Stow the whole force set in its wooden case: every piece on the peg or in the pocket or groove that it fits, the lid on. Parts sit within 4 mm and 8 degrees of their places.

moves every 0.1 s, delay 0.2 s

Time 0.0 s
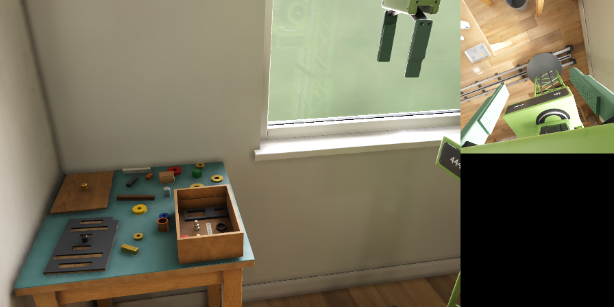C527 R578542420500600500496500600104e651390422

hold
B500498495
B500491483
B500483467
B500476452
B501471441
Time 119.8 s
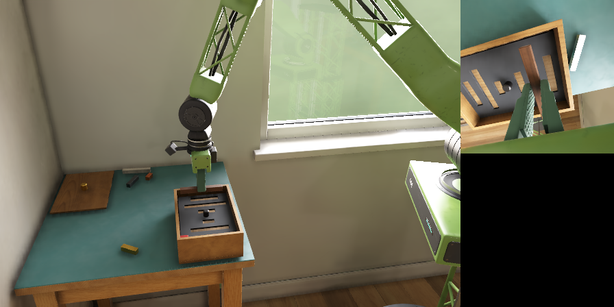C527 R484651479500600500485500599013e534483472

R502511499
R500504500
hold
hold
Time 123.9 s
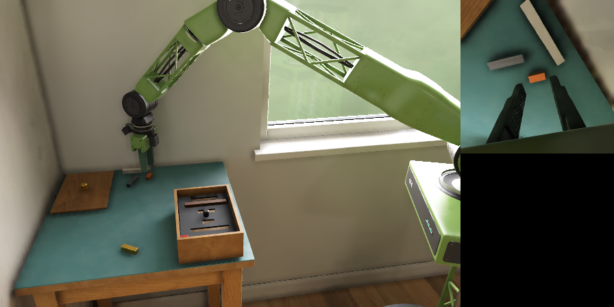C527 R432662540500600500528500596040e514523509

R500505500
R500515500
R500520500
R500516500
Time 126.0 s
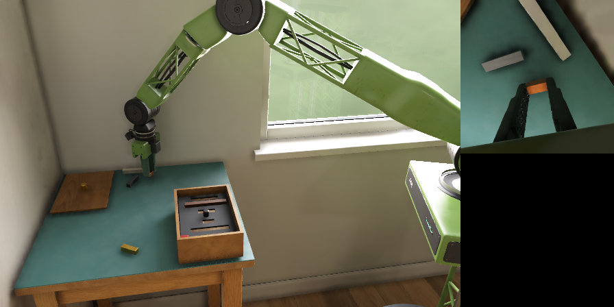C527 R436664534500600500539500592029e515521506

R528476460500516500500
R529480458500515499500
R530481458499515499500
R531483458499515499500
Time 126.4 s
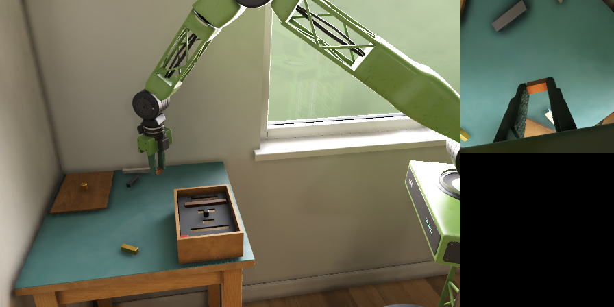C527 R448653517499600501560500580029e522503495

R531485458500515500500
R531486456500515500500
R531487456499514499500
R531490456499515499500
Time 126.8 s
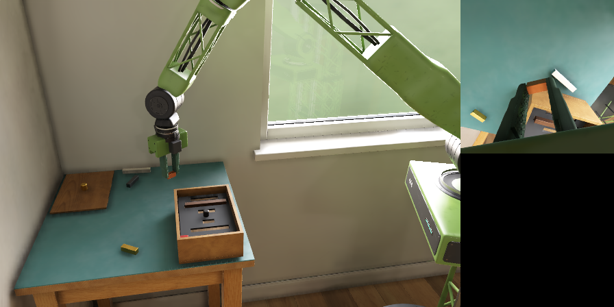C527 R461646497499600501577500564029e529490482

R531492456500515499500
R531495456500515499500
R531498456500516500500
R530504458499517500500
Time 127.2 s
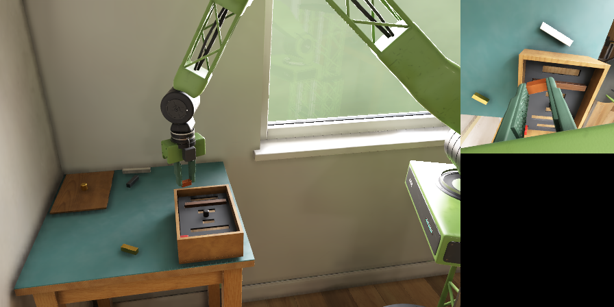C527 R475643477500600501589500545029e535481470

R528510461499516500500
R521519471500514499500
R514524481500512499500
R506525490499507500500
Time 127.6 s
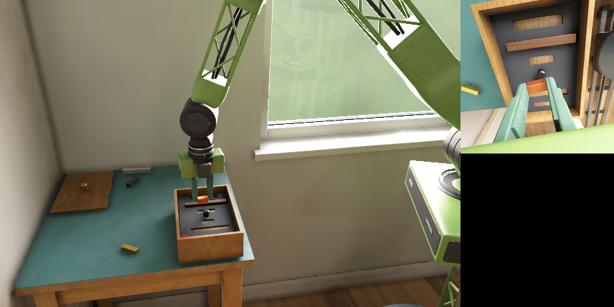C527 R486647461500600501598500522029e536480459

R502521497499503500500
R500512500500501500500
hold
R501499500
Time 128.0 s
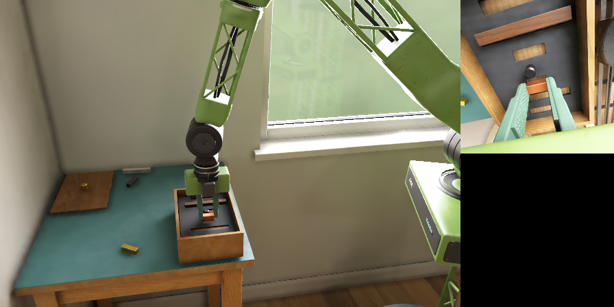C527 R488656458500600500599500515029e531485457

hold
hold
hold
R500501500
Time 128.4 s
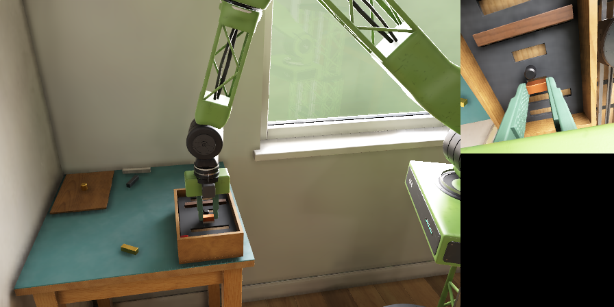C527 R488656458500600500599500515029e531485457

R500502500
R501503500
R501504500
R500504500
R500504500
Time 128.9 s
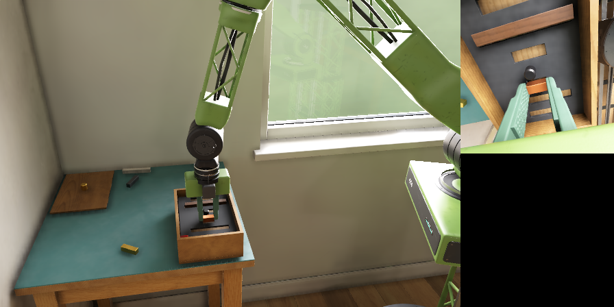C527 R488657458500600500599500515029e530486457

R500503500
hold
hold
R500501500500500500510
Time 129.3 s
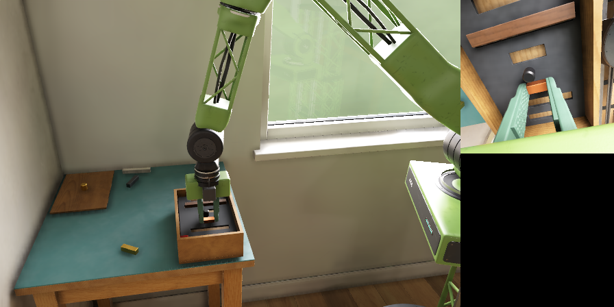C527 R488658458500600500599500515029e529487457

R500501500500500500506
hold
hold
R500494500
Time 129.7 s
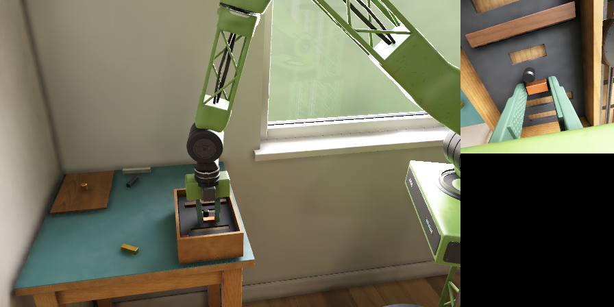C527 R488659458500600500599500515035e529487457

R500484500
R497476499500501500500
R491474498500504500500
R481478495500508500500
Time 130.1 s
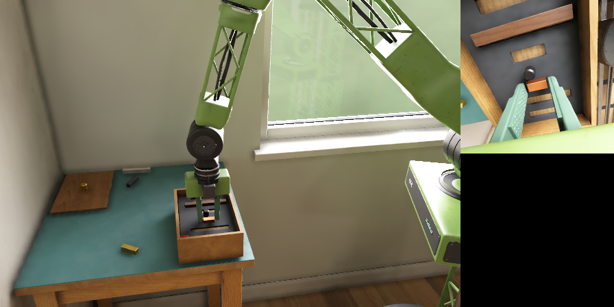C527 R488654458500600500599500515035e533483457

R470484491500510500500
R460491488500511500500
R454497487500512500500
R452502487500513500521
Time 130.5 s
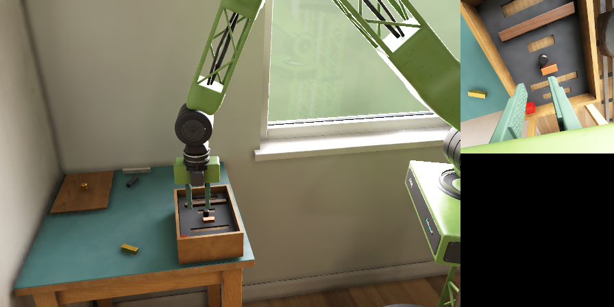C527 R478645455500600500600500502035e534482455

R452507487500513500500
R453511487500512501500
R453516486500511501500
R457520487500511501500
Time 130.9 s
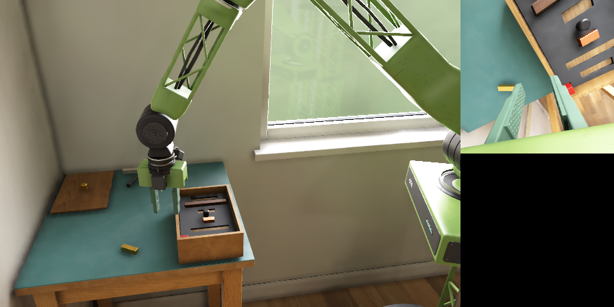C527 R456647450501600500598499482055e524493451

R464524490500511501500
R474524493500509501500
R485522496500506500500
R494514498500504501500
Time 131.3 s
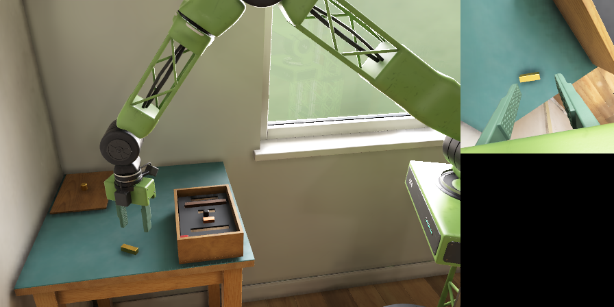C527 R439656445500600500594500466056e514507448

R498506500
hold
hold
hold
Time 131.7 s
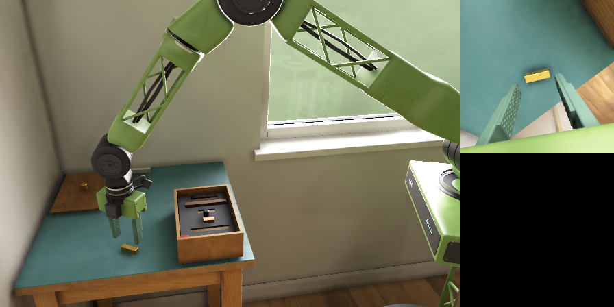C527 R436661444500600500592500461056e512510448

R500510500
R500520500
R500520500
R501513500
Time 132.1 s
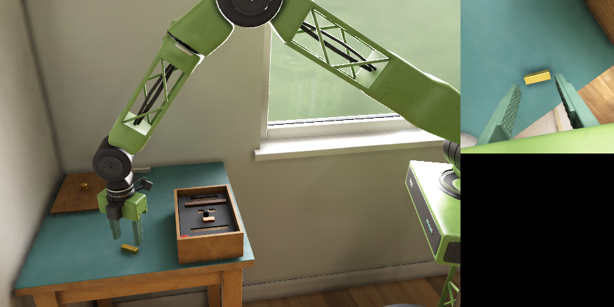C527 R436665444500600500592500462056e510513448

R500508500
R500506500
hold
R500501500
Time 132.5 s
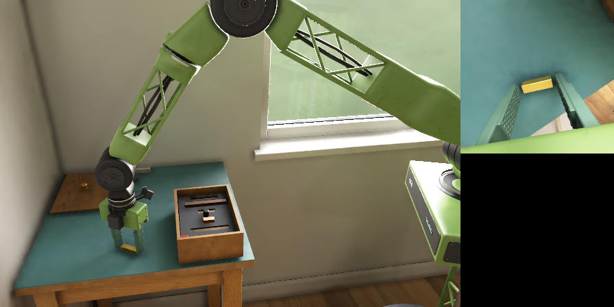C527 R436670444500600500592500462056e508516448

R500501500500500499479
hold
hold
hold
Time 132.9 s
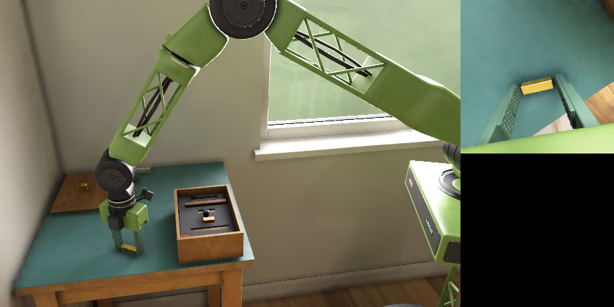C527 R436670444500600500592500462047e508516448

hold
hold
hold
hold
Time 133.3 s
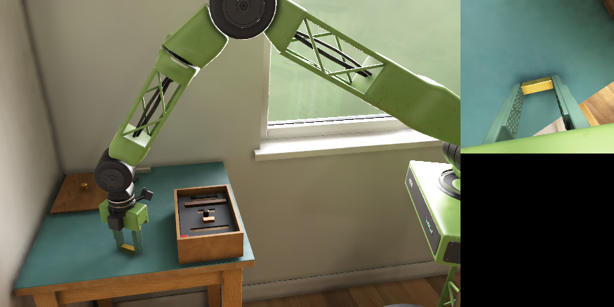C527 R436670444501600500592500462045e508516448

R502489501500498500500
R505477502500495500500
R513466507500490501500
R522464512500486500500
R532465517500485499500
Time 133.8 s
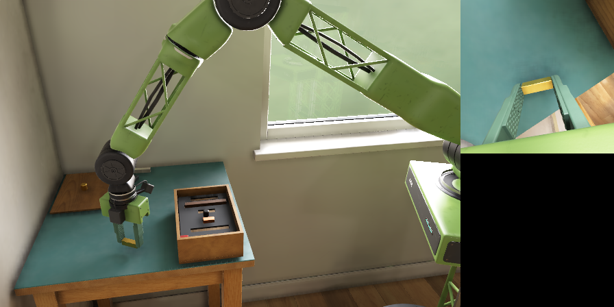C527 R439661446500600500595500470045e513509449

R538470521500484499500
R542477523500483500500
R544482523500484500500
R545487524500485499500
